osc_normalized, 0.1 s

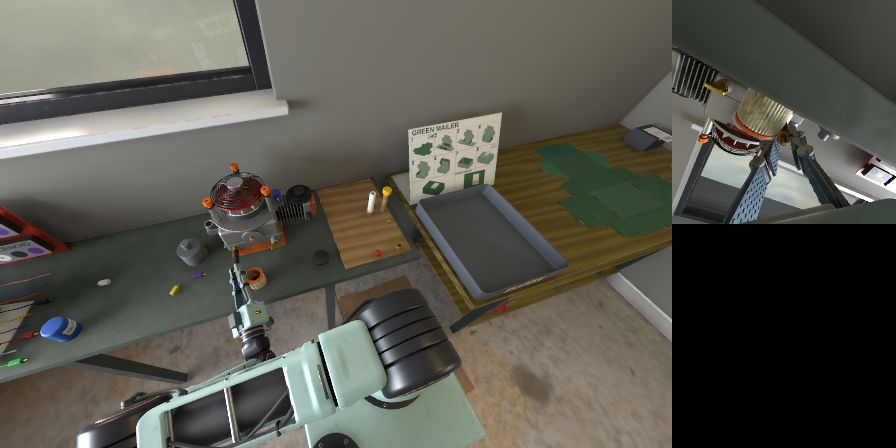R 411 292 848, 99 9 12, 2 70 -71, 18. Base. Camera -9 111 1537, 57 -20 -79, -33 -94 0

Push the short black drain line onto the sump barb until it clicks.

[0.000, 0.000, 0.000, 0.000, 0.000, 0.000, 0.52, 0.000, 0.000, 0.000]
